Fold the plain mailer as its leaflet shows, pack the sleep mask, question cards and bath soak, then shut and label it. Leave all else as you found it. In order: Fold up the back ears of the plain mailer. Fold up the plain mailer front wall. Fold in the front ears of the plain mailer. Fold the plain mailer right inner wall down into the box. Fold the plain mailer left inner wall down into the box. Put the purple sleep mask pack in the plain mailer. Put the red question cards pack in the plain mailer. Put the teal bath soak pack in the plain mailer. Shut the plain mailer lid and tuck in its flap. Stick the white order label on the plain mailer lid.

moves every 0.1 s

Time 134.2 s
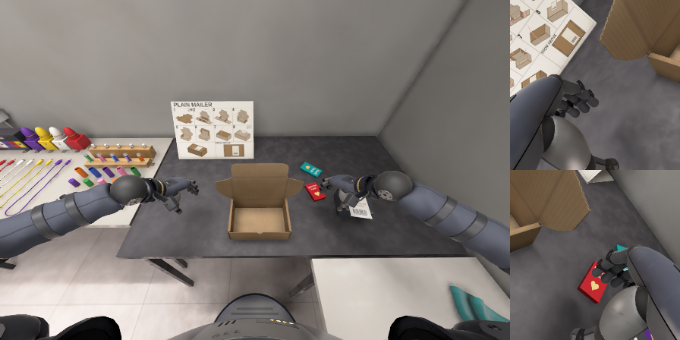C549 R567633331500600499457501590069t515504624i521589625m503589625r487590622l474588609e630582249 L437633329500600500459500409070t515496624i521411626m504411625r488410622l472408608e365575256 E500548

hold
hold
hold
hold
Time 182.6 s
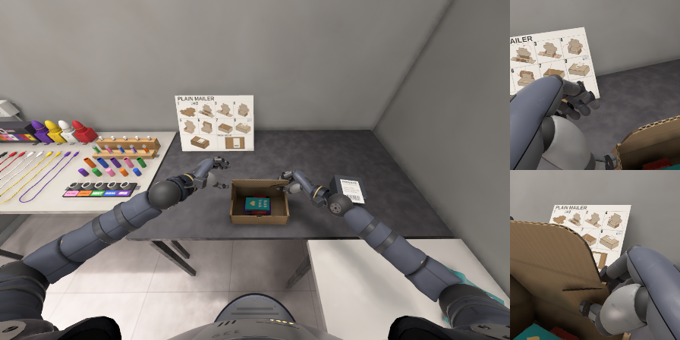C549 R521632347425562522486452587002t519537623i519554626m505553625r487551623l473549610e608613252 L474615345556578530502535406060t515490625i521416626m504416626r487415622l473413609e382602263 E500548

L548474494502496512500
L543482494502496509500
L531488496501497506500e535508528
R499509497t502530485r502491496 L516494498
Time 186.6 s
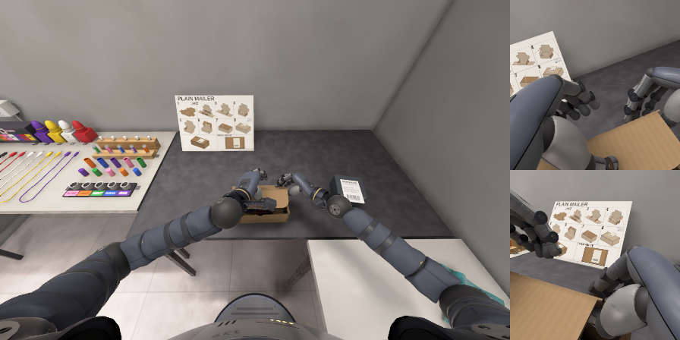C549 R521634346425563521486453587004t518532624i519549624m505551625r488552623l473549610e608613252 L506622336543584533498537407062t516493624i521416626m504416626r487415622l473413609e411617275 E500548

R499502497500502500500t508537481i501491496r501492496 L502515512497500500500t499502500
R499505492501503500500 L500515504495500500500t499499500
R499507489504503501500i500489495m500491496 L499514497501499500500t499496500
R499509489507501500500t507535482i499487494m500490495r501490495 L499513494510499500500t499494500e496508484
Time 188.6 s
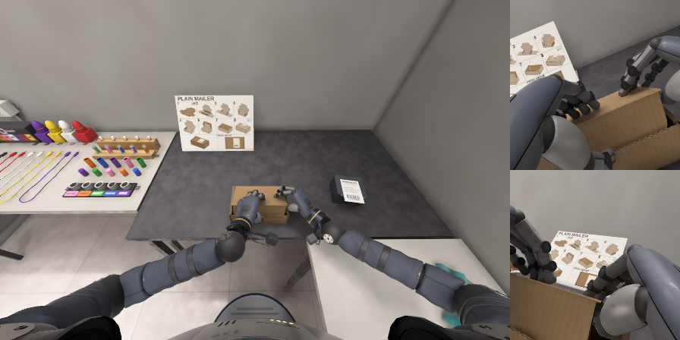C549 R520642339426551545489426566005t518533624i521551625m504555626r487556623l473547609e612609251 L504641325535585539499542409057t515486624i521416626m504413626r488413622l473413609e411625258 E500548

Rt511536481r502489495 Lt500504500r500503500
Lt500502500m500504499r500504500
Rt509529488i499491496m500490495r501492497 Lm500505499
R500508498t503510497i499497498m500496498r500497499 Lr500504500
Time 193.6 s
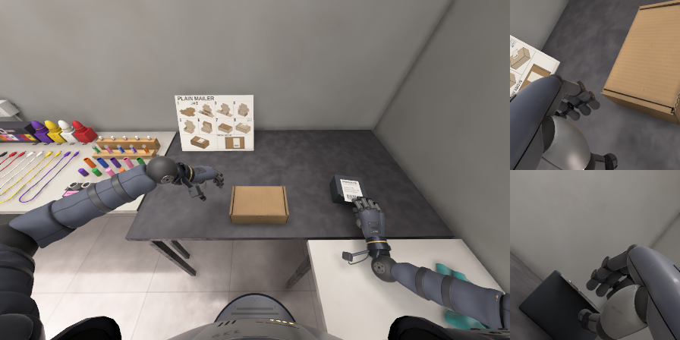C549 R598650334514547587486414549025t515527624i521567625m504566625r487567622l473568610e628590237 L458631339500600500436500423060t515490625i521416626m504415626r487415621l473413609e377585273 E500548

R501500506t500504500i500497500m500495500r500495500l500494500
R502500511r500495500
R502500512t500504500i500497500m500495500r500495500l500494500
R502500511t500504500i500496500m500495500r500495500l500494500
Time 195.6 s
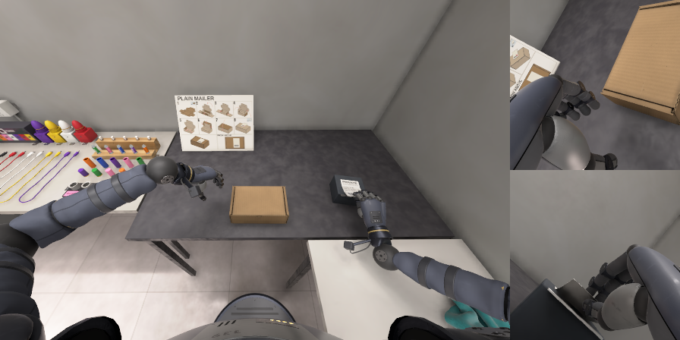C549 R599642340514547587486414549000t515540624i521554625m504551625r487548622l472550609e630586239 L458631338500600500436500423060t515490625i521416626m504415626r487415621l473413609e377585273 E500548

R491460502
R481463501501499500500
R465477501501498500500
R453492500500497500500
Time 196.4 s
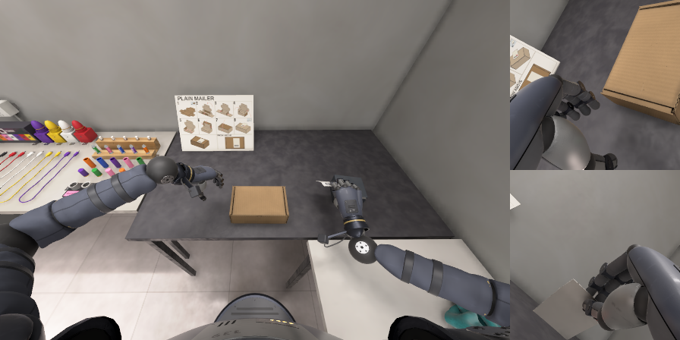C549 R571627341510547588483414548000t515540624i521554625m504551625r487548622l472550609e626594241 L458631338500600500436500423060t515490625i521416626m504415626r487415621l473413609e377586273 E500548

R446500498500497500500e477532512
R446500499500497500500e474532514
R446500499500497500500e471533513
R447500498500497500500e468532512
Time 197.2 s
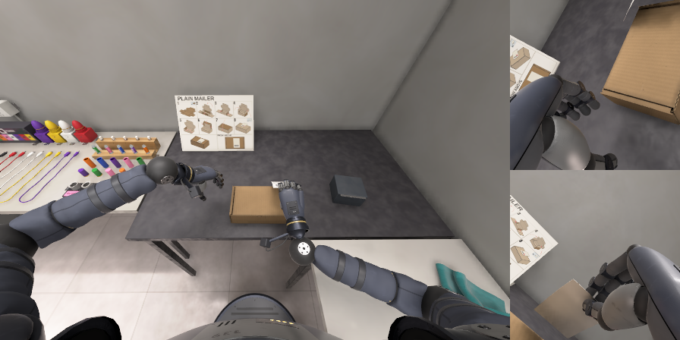C549 R521627339503547588480414547000t515540624i521554625m504551625r487548622l472550609e599620252 L458631338500600500436500423060t515490625i521416626m504415626r487415621l473413609e377586273 E500548

R457500499500498500500
R468500499500498500500
R483500499
R495500499
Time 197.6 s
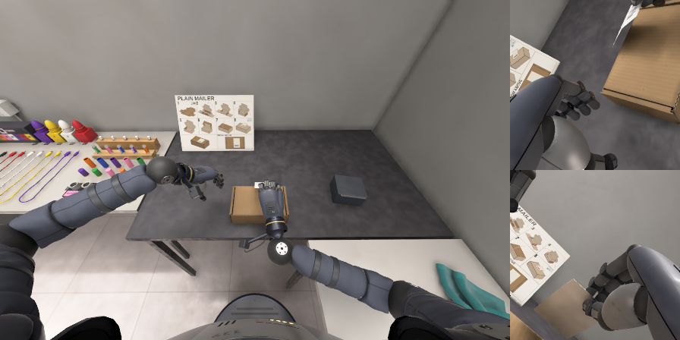C549 R507627339501547588479414546000t515540624i521554625m504551625r487548622l472550609e587626255 L458631338500600500436500423060t515490625i521416626m504415626r487415621l473413609e378586273 E500548

hold
hold
hold
hold
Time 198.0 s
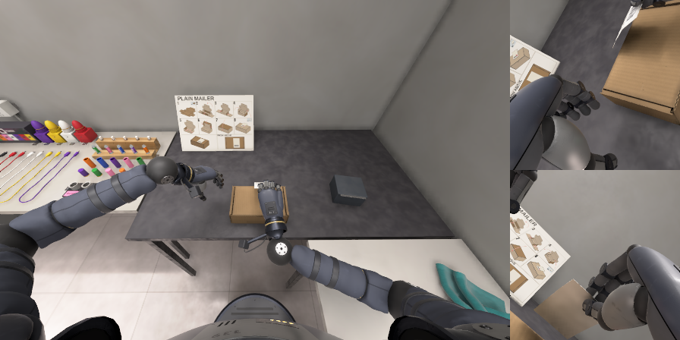C549 R506627339501547588479414546000t515540624i521554625m504551625r487548622l472550609e587626255 L458631338500600500436500423060t515490625i521416626m504415626r487415621l473413609e377586273 E500548

R500509495 L518501507497510503500t500492500i500508500m500509500r500508500l500508500
R500518490 L538502515495520507500t500488500i500512500m500512500r500512500l500512500
R501521488 L550503521494526510500t500489500i500512500m500513500r500512500l500510500
R502519488 L552503521493527510500t500490500i500512500m500512500r500512500l500510500
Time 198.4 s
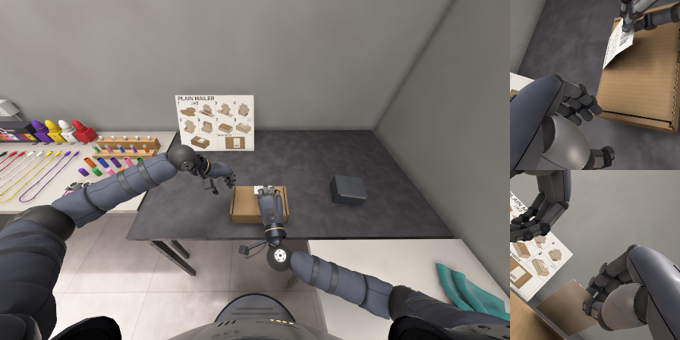C549 R506633336501547588479414546000t515540624i521555625m504551625r487548622l472550609e587627252 L471632343491599495420490441038t515480625i521427626m504427626r487426622l473424609e390587287 E500548

R501518488 L547502517494525508500t500492500i500506500m500506500r500505500l500504500
R500517490 L536501512496520507500t500497500i500505500m500504500r500505500l500504500
R499515492e500500498 L519500506498511504500i500502500r500502500l500503500
R499513493 L506500502t500496499i500504499m500503499
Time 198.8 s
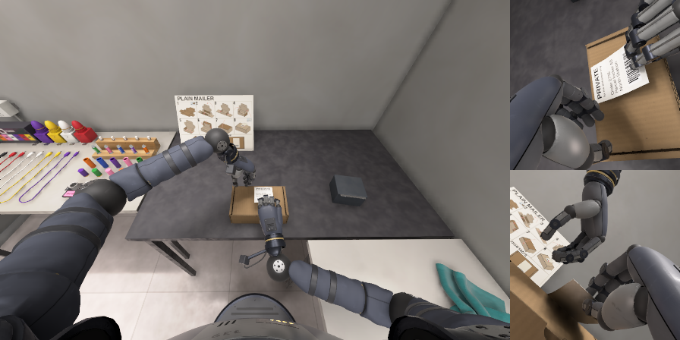C549 R506639332501547588479414546000t515540624i521555625m504551625r487548622l472550609e587627249 L485633349479597492408477467025t515474625i521434626m504434626r487433622l472429610e409586301 E500548

R499508496 Lt500497500i500501500m500501500
L499501500500500500500m499500500
Li500499500
hold
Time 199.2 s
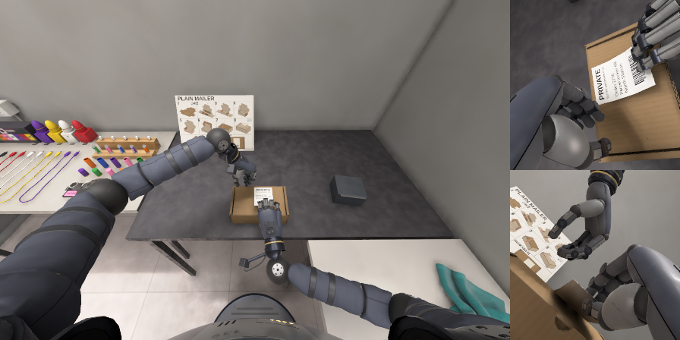C549 R506643330501547588479414546000t515540624i521555625m504551625r487548622l472550609e587627249 L486633349479597492408477468021t515471625i521435626m504435626r487434622l472432610e410586301 E500548

L503500499
R501500499 L515505498
R501500498 L530511496
R501500498 L541515494
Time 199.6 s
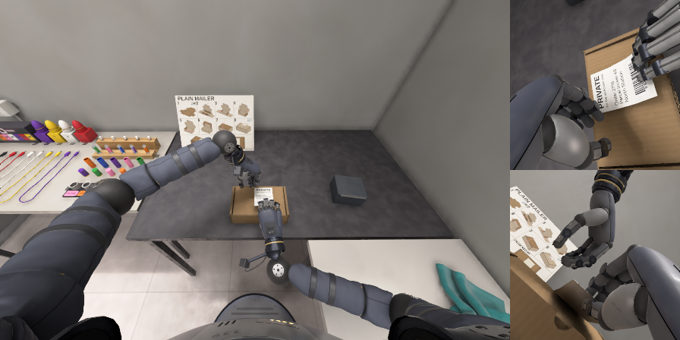C549 R507643330501547588479414546000t515540624i521555625m504551625r487548622l472550609e588627249 L492636348479597492408477468021t515471625i521435625m504435626r487434622l472432610e415587303 E500548

L542516494e530506507
L528520496
L512522499
L502522499
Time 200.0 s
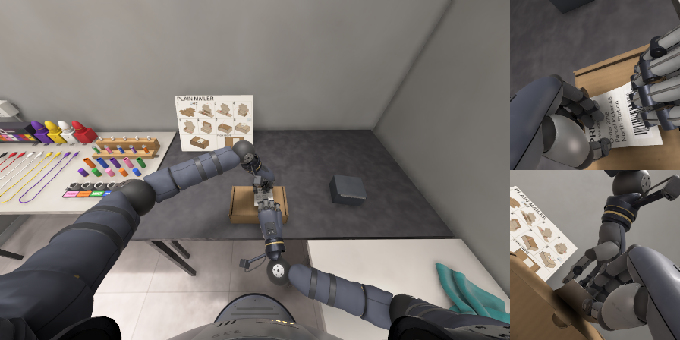C549 R506643330501547588479414546000t515540624i521555625m504551625r487548622l472550609e587627248 L504644347478597492408477468021t515471625i521435625m504435626r487434622l472432610e424591304 E500548

L500517499
L499510500
L498509499i500496502
Li500495502m501496501
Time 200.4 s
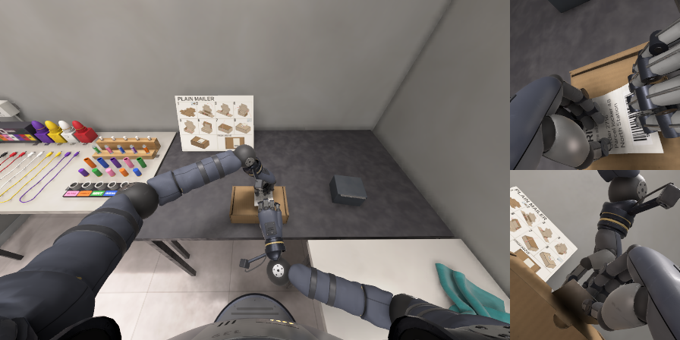C549 R507643330501547588479414546000t516540624i521555625m504551625r487548622l472550609e587627249 L505647347480598492408478468018t515471625i521439624m504438624r487434622l472432610e425592304 E500548

Li500493502m501495501
Rt500502499 L496508499i500492503m500494502
Rt500501500i500499500 Li500491503
Rt500499500i500501500m500501500r500501500l500501500 Li500490502m500494502
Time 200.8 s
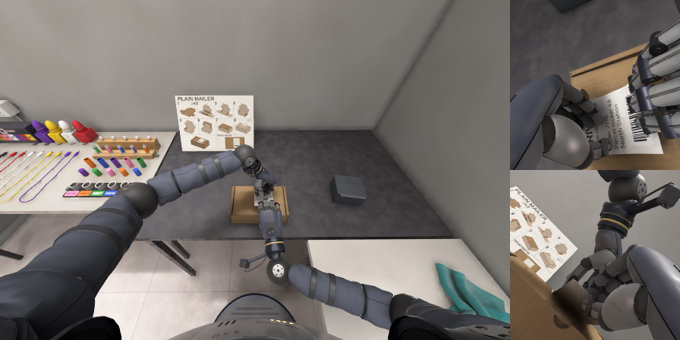C549 R507643330501547588479414546000t515540624i521555625m504551625r487548622l472550609e587627249 L505647347480598492408479468018t515471625i521440624m504436624r487434622l472432610e425592304 E500548

Rt500498500i500503500m500503500r500503500l500503500 Li500489502
Rt500497500i500504500m500504500r500504500l500504500 Li501488502
Rt500496500i500505500m500505500r500505500l500505500 Li501488503m500495503
Rt500491500i500507501m500511500r500514500l501511500 Li501488503
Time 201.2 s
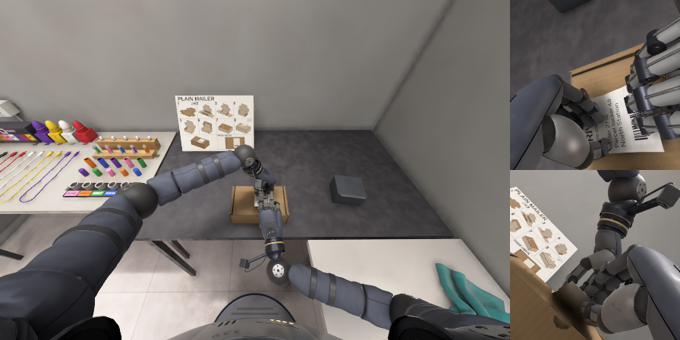C549 R507642330501547588479414546006t516536624i521558625m504555625r487552622l472554609e587627249 L505647347480598493408479468020t515471625i521438624m505435624r487434622l472432610e425592304 E500548

Rt499491500r500513500l500511500 Li501487503m499495503
Rt499492499r500509500l500509500
Rt498494499l500505500 Li501486503m499494503
R501500500
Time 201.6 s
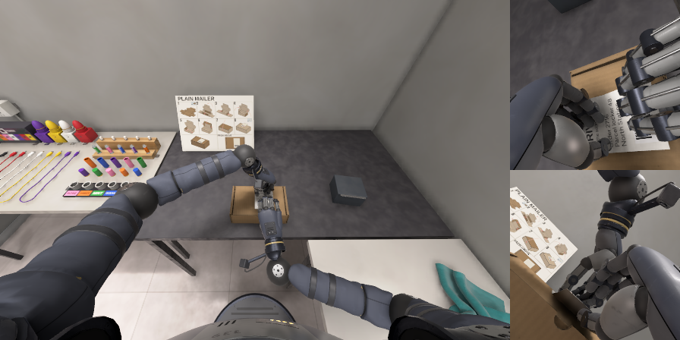C549 R507643330501547588479414546023t517526624i521564626m504564625r487565622l473566609e587628249 L505646347480598493408479468020t515471625i521438625m504435625r487434622l472432610e425592304 E500548

R501501493t497498500l500501500 Li501485503
R502501485t497500500 Li501485502
R503497476t498502500 Li501485502
R507492472t500504500 Li500484502
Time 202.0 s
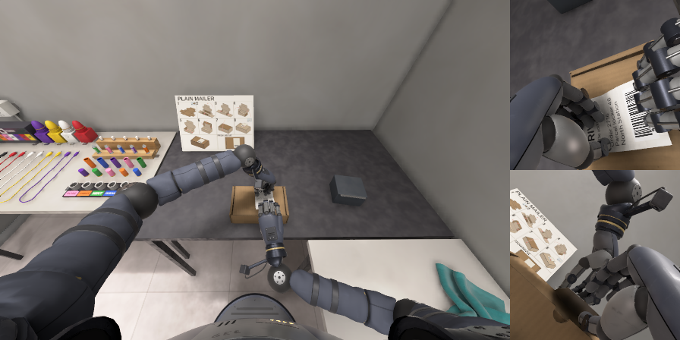C549 R507642324501547588479414546025t514525624i521564626m504565625r487565622l473567609e589627246 L505646347480598493408479468021t515471625i521436625m504435625r487434622l472432610e425592304 E500548

R511488477t501504501
R513486483 L498510500499500501500
R509490492t501502500
R504497499 Lm500495503
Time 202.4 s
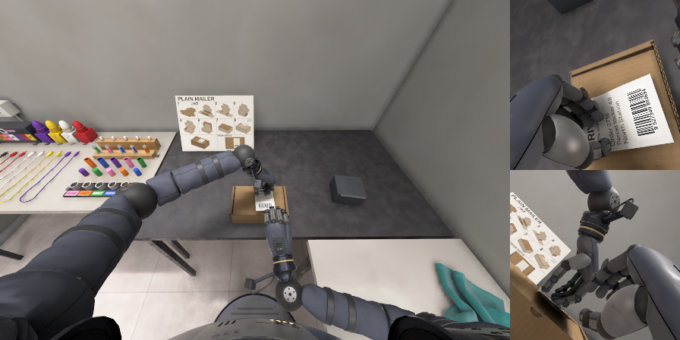C549 R511637316501547588479414546021t514528625i521564626m504565625r487565622l473567609e594625241 L505646347480598493408479468022t515471625i521435625m504434625r487434622l472432610e424592304 E500548

Li501485502
hold
R500501502
hold
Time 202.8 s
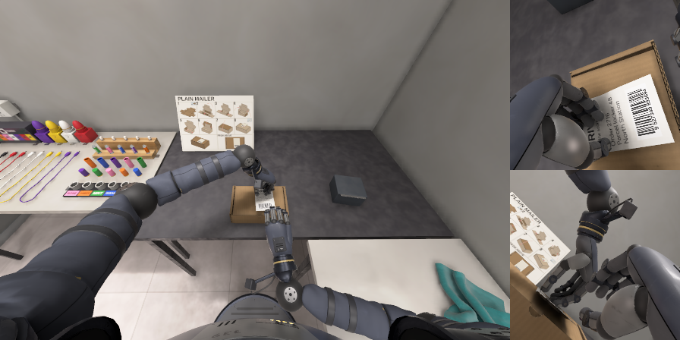C549 R512637316501547588479414546020t515529624i521564626m504565625r487565622l473567609e595625241 L505646347480598493408479468022t515471625i521434625m504435625r487434622l472432610e424592304 E500548

R500501502
R500502503
hold
hold
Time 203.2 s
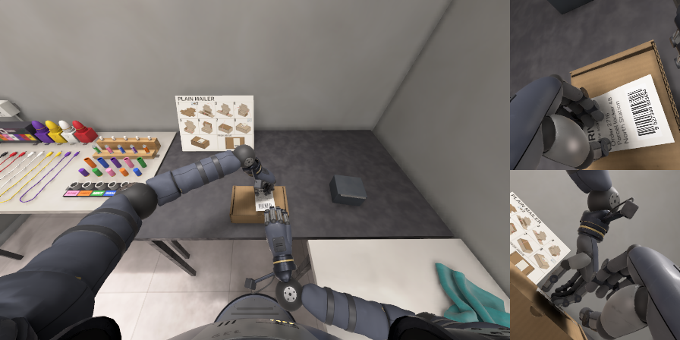C549 R512637316501547588479414546020t515529624i521564626m504565625r487565622l473567609e594625241 L505646347480598493408479468022t515471625i521434625m504434625r487434622l472432610e424592304 E500548

hold
R521493502497501508500t500492500i500509500m500508500r500508500l500509500e518490500 L498509507
R543486503495502515500t500483500i500517500m500514500r500514500l500513500e536478496 L498509511
R558484507494502517500t500477500i500523500m500520500r500521500l499520500e549465494 L498509502m500494502
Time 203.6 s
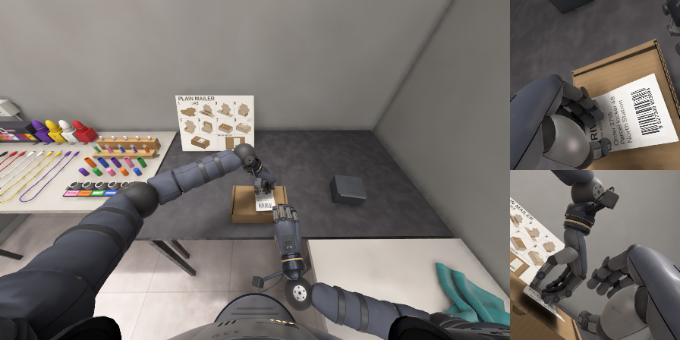C549 R520634317497550587489414549036t515522624i521572626m504572625r487572622l473575610e602621240 L506646349480598493407479468022t515471625i522433625m504435626r487434622l472432610e426592305 E500548

R563485511494500515500t500480500i500520500m500517500r500516501l500517498e553453495 L498510487i500488503
R564485516495498510500m500514500r500514500e554443498 L498510476
R562485517496497505500t500494500l500505498e548438500 L497511470i501490502
R552487515497497503500r500504499 L497512468m500499501
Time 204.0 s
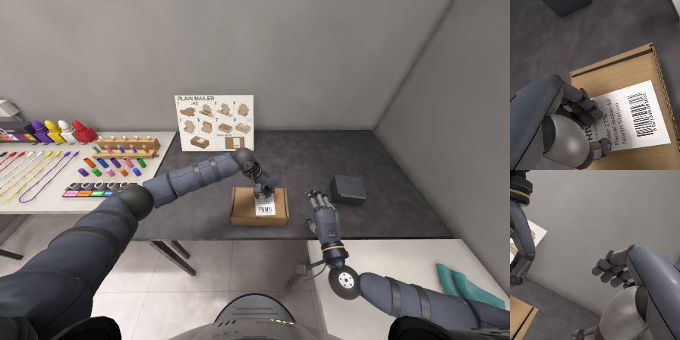C549 R546627321486555582501417556075t515502624i521592626m504591626r487592622l473589609e624597238 L505645342481598494408480467026t515471625i520430627m504430627r487434622l472432610e421593302 E500548

R539491512498497502500l499505498 L497512468i502493501m500501500
R521496508 L497512471i502495500m500502499
R507499504 L496512475i502497500m500502499
L496512483i502498500m500503499
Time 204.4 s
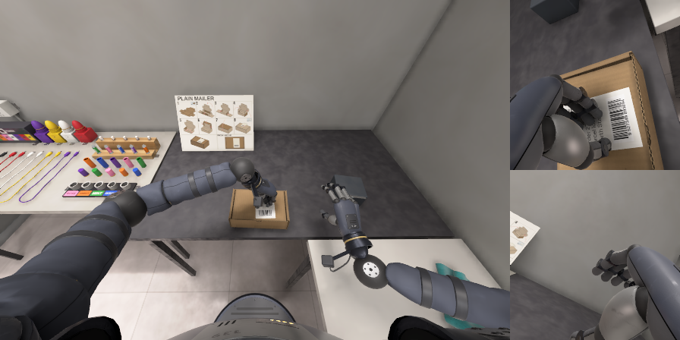C549 R557625325483556581501418557076t515501625i521592626m504592626r487593622l473590609e630585238 L505646332481598494408480467026t515471625i520430626m504432626r487434622l472432610e417595299 E500548

Li503498501
Li503499501m500502499
hold
Li502499501
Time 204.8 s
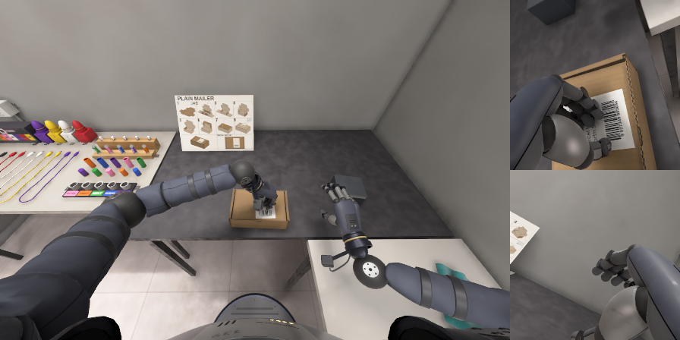C549 R557625325483556581501418557076t515501625i521592626m504592626r487593622l473590609e630586238 L505646330481598493408480467023t515471625i522433626m504435625r487434622l472432610e417596299 E500548

hold
R499500499
Li501498501
Li500498500
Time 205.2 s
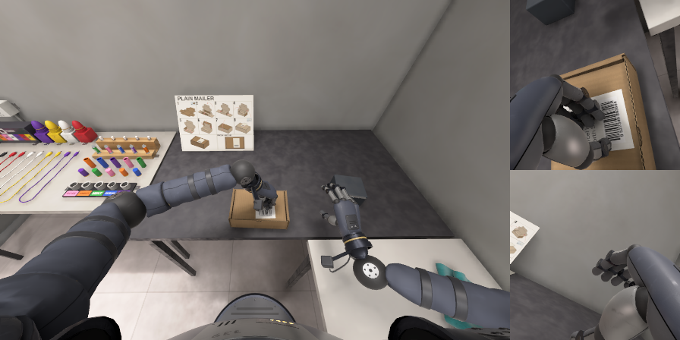C549 R557625324483556581501418557076t515501625i521592626m504592626r487593622l473590609e630586238 L505646330481598493408480467022t515471625i522434625m504435625r487434622l472432610e417596299 E500548

Li500498500
L495509497
Li500499501
L495501498t500509500i500490501m500492500r500492500l500492500
L494487498t500517500i501479500m500485500r500489500l500485500
R499500500 L484476499499495499500t500524500i501470499m500479501r500482501l500482500
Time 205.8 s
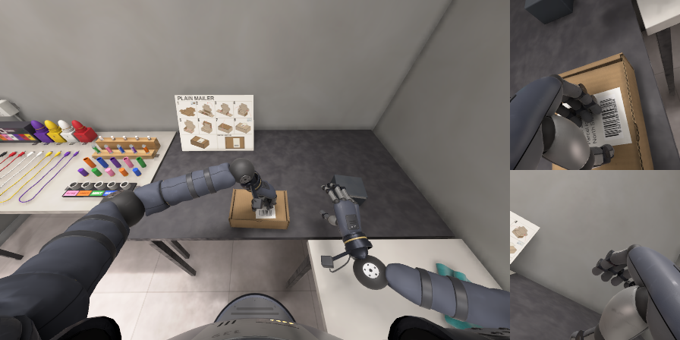C549 R557625324483556581501418557076t515501625i521592626m504592626r487593622l473590609e630586238 L504643329480598492408478467047t515483625i522418626m504424625r487425622l472420610e417595299 E500548

L465471499500486494500t500519499i500480498m500482500r500480500l501485498e459489487
L449475497500480490500i499494499m500488499
L441478497500477488500i499502500m500494499l500495498
L439480497500476487500t500502500
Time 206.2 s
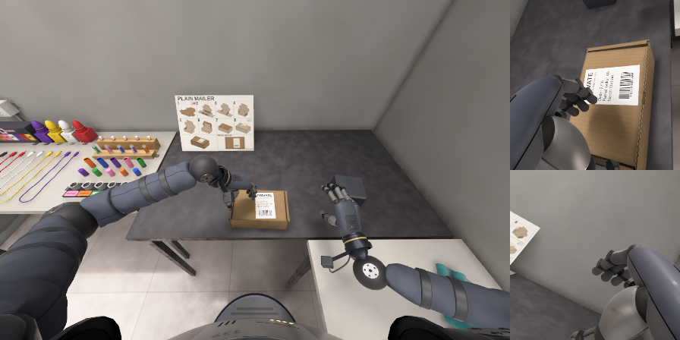C549 R557625324483556581501418557076t515501625i521592626m504592626r487593622l473590609e630586238 L486634328495599489417490445075t515498624i521406625m504408625r487408622l474411609e395592289 E500548

L439480498500476487500
L441480497500476488500
L441481497500476488500
L447483497500479489500
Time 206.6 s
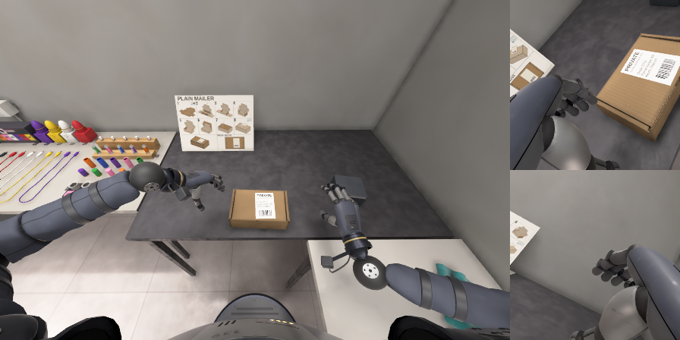C549 R556625324483556581501418557076t515501625i521592626m504592626r487593622l473590609e630586238 L458624327520598493445505416076t515499624i521407625m504408625r487407622l473409608e372583265 E500548

L458487497500484492500
L474492498500490495500
L489497500
L499500501499499500500
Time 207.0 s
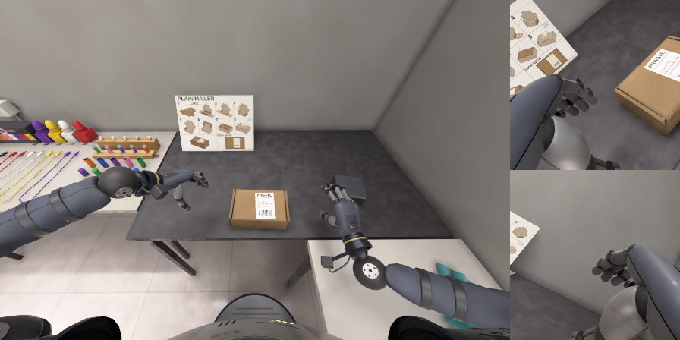C549 R557625324483556581501418557076t515501625i521592626m504592626r487593622l473590609e630586238 L449621327527596496457509410076t515499624i521407625m504408625r487407622l473409608e365574254 E500548

hold
L500500500500500500500
hold
hold
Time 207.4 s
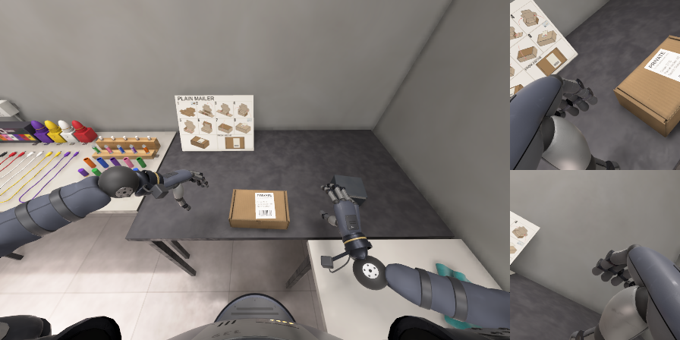C549 R557625324483556581501418557076t515501625i521592626m504592626r487593622l473590609e630586238 L449621327527596496457508410076t515499624i521407625m504408625r487407622l473409608e365574254 E500548

hold
hold
hold
hold
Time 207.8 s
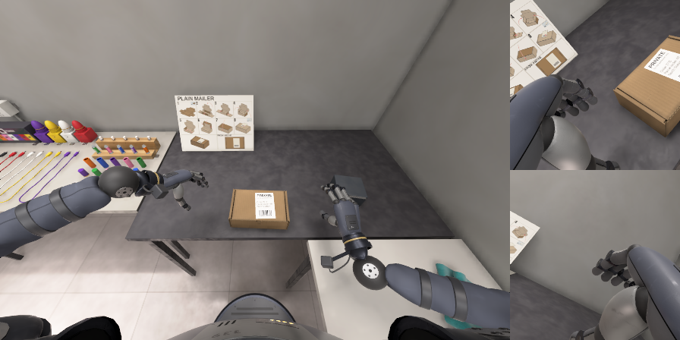C549 R556625324483556581501418557076t515501625i521592626m504592626r487593622l473590609e630586238 L449621327527596496457508410076t515499624i521407625m504408625r487407622l473409608e365574254 E500548

hold
hold
hold
hold
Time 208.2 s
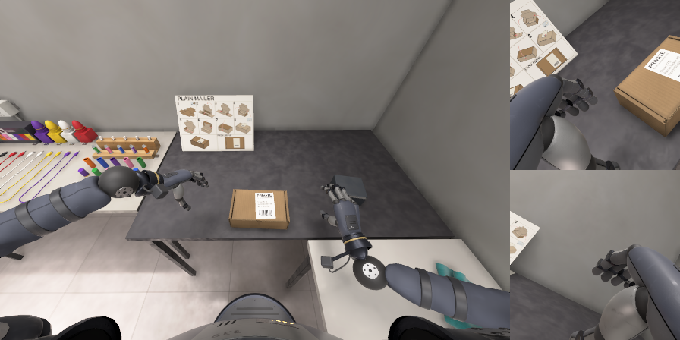C549 R557625324483556581501418557076t515501625i521592626m504592626r487593622l473590609e630586238 L449621327527596496457508410076t515499624i521407625m504408625r487407622l473409608e365574254 E500548

done
